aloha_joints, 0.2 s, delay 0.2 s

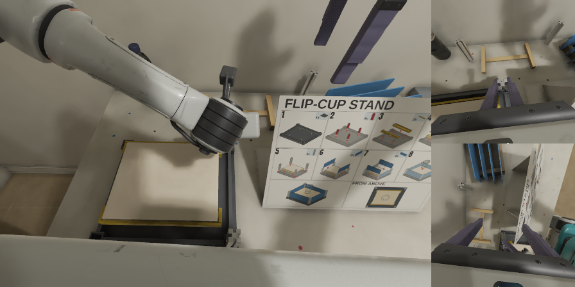R joints 115 35 -95 82 -71 102 -42, 499 -200 1118, 0 0 -100, -100 0 0, 115. L joints 104 9 -116 117 -128 73 -57, 467 -12 928, 62 -8 -78, 2 -99 11, 24. Torso joints 374. Base. Head 3 56. Camera 141 4 1331, 56 3 -83, 5 -100 0
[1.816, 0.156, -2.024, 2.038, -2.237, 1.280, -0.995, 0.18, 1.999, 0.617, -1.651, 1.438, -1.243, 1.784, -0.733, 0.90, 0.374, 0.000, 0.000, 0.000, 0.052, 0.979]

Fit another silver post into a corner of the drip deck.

[1.821, 0.164, -2.023, 2.051, -2.215, 1.282, -1.008, 0.01, 2.000, 0.617, -1.651, 1.438, -1.243, 1.785, -0.732, 0.90, 0.374, 0.000, 0.000, 0.000, 0.051, 0.978]
